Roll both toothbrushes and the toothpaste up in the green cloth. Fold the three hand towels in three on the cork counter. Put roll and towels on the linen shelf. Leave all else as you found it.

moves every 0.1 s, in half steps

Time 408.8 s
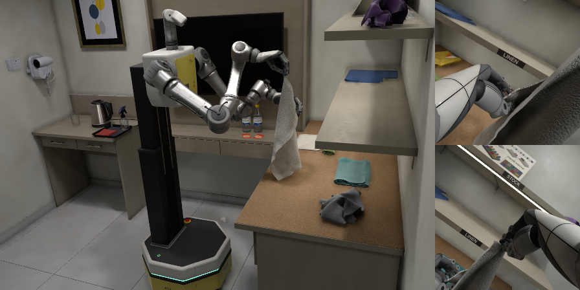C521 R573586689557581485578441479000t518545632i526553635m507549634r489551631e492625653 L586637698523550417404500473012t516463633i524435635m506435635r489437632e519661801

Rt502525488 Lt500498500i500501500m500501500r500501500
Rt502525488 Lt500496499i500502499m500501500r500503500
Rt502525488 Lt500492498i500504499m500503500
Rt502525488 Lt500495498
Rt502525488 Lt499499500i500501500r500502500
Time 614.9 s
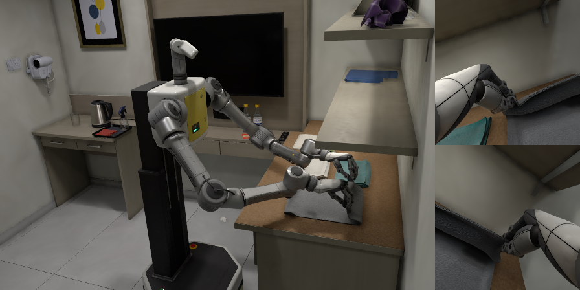C521 R614699583555583488577444470000t517541635i526553635m510557638r489552632e482676574 L636699637537579451419553524000t517460635i527448635m508445637r489449632e546682738

R467518515503500510500t505536483 L467516515505504508500t505464483e506494528
R467520513503498510500t505536483 L467518515505504510500t505464483
R467520513503498512500t505536483e489494487 L469522516507504510500t505464483
R469522512505500512500t505536483e491496489 L469524514507504510500t505464483
R471522512505500510500t505536483e491500493 L473522514505504510500t505464483
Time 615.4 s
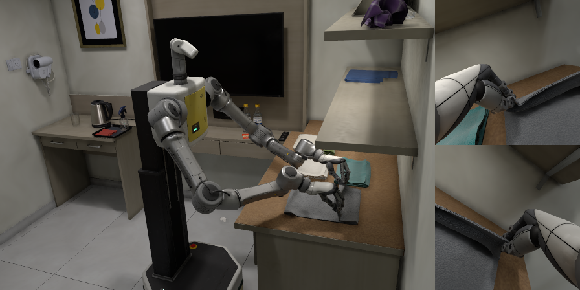C521 R606705586547588491582453469000t517541635i526553635m510557638r489552632e477676571 L628705640530584454416546529000t517460635i527448635m508445637r489449632e545682746

R473524512503500508500t505536483 L475522510505504508500t505464483
R475522510502498506500t505536483 L477522512504502506500t505464483
R479520510502498506500t505536483 L479520510502502506500t505464483
R482516507t505536483 L481518507t505464483
R486510505500500504500t505536483 L486512505t505464483
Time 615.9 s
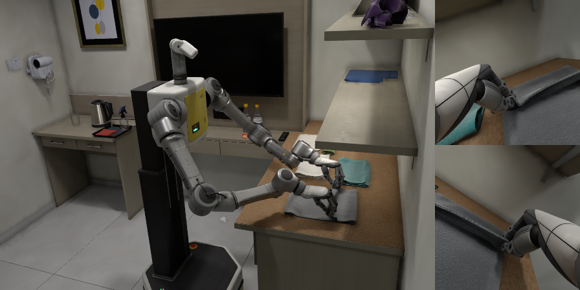C521 R600711589542590493585458469000t517541635i526553635m510556638r489552632e474678570 L623711643524586455414540532000t517460635i527448635m508445637r489449632e544683749

R492506503t505536483 L492506503502500502500t505464483
Rt505536483 Lt505464483
Rt505536483 Lt505464483
Rt505536483 Lt505464483
Rt505536483 Lt505464483
Rt505536483 Lt505464483
R498496504t505536483 L500496504t505464483
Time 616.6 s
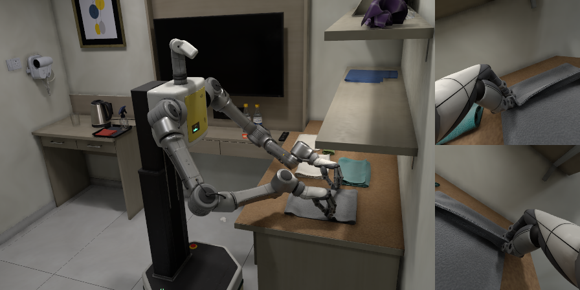C521 R599712589541591493585459469000t517541635i526553635m510556638r489552632e473678570 L622712643523587456414539532000t517460635i527448635m508445637r489449632e544683750

R499496508t505536483 L501496508t505464483
R501496510t505536483 L499496510t505464483
R501496510t505536483 L499498510t505464483
Rt505536483 L499498508t505464483
Rt505536483 Lt505464483
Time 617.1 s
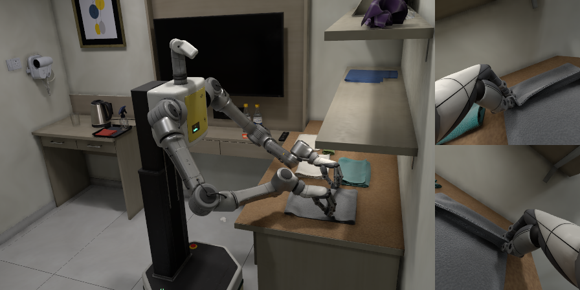C521 R600711591541591493585459469000t517541635i526553635m510556638r489552632e474679571 L622711645523587456414539532000t517460635i527448635m508445637r489449632e543683751

Rt505536483 Lt505464483
Rt505536483 Lt505464483
Rt505536483 Lt505464483
Rt505536483 Lt505464483
R498500502t505536483 Lt505464483
Rt505536483 Lt505464483
Rt505536483 Lt505464483
Rt505536483 Lt505464483
Rt505536483 Lt505464483
Rt505536483 Lt505464483
Rt504534484i495484492m496486492r500501500 Lt504466484i493516492m497512493r500499500
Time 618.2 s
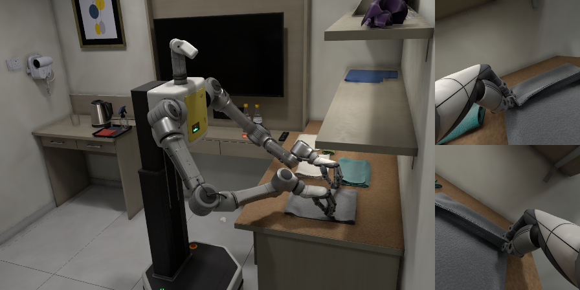C521 R600712591541591493585459469000t517541635i526554635m510556638r489552632e474679571 L622711645523587456414539532000t517460635i527448635m508445637r489449632e543683751

Rt502518492i498499498m497498496r500509501 Lt502482492i497504497m498501496r500491501
R496498500t498494498i500514500m498512499r500516501 Lt499505498i499485501m499490498r500483501
Rt497483499i502519500m499515499r500518500 Lt497516500i499482500m501476502r500474501
R496496502t497480500i500517499m499514498r500511499 L496496502t497520501i498479500m500480500r500483500
R496496502t498487500m499511499r500509499 L496496500502500498500t498513500i498487499m500489499r500492499
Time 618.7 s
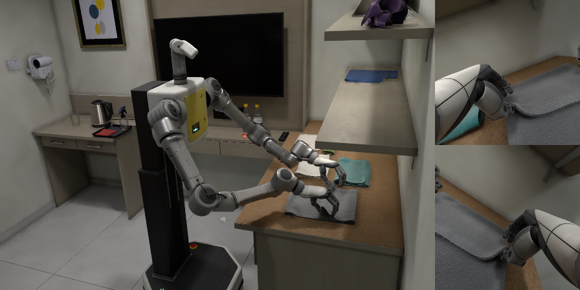C521 R599711591541591493585459469032t515526634i525575635m507572635r489571631e474679571 L622711645523587456414539532034t514474634i525425636m506423636r489423632e543683752

R496496502498500502500t499496500i500503500r500507500 L496496500t499504500i499495500
R494496502m500503501r500505500 L494496500502500500500r500500499
Rt500501500 L494496502t500499500m500501500
R494498502t500501500 L494496502502498500500t500499500
R494496502500500502500 L494496502
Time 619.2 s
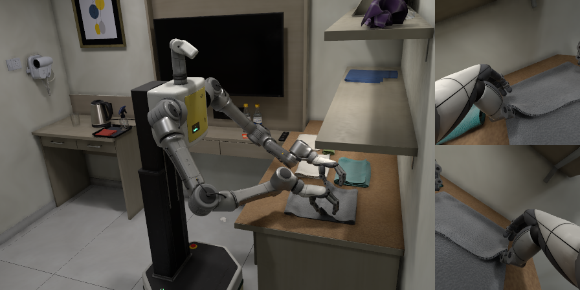C521 R599711592540591492586459469036t514525634i525577635m506577635r489577631e474679571 L621711645524587458414539532036t514475634i525423636m506423635r489423631e543683752

R492496503 L492496501504500500500
R494496502 L492496503504500500500
R492496505498500502500 L492496503504500500500
R490496505 L490496505
R488496507500500502500 L486496505504500500500
